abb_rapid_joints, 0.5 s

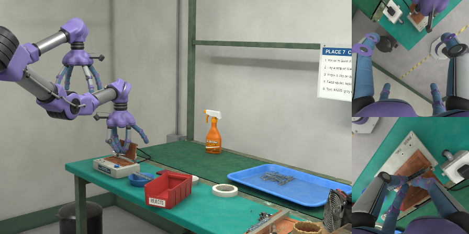R joints 51 -3 45 38 -118 65, 751 -223 100, 1 0 -100, 92 -40 1, 142, tips 0 -21 176, 11 5 178, 0 140 161, -16 -2 181. L joints 73 -22 39 54 -149 147, 737 -8 358, 0 0 -100, -39 -92 0, 195, tips 0 110 179, 110 0 179, 0 -110 179, -110 0 179. Camera -902 -1278 616, 89 42 -19, 43 -90 1
T_ROB_R: MoveAbsJ [51.2,-3.0,44.7,37.5,-117.7,65.1], vmax, fine, tool0;
T_ROB_R: g_MoveTo 141.5;
T_ROB_R: Set_thumb [0.0,-21.1,176.4];
T_ROB_R: Set_index [11.2,4.8,178.0];
T_ROB_R: Set_middle [0.0,140.0,160.5];
T_ROB_R: Set_ring [-16.1,-2.4,181.0];
T_ROB_L: MoveAbsJ [73.2,-22.3,38.9,54.2,-149.1,146.9], vmax, fine, tool0;
T_ROB_L: g_MoveTo 195.4;
T_ROB_L: Set_thumb [0.0,109.8,178.8];
T_ROB_L: Set_index [109.9,0.0,178.8];
T_ROB_L: Set_middle [0.0,-109.9,178.8];
T_ROB_L: Set_ring [-109.9,0.0,178.8];

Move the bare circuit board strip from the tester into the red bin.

T_ROB_R: MoveAbsJ [49.0,-2.2,50.4,40.9,-122.9,67.5], vmax, fine, tool0;
T_ROB_R: g_MoveTo 138.3;
T_ROB_R: Set_thumb [0.0,-18.0,175.0];
T_ROB_R: Set_index [11.3,4.9,178.1];
T_ROB_R: Set_middle [0.0,140.6,160.8];
T_ROB_R: Set_ring [-12.9,-6.6,179.3];
T_ROB_L: MoveAbsJ [73.1,-22.3,39.1,54.3,-149.3,147.1], vmax, fine, tool0;
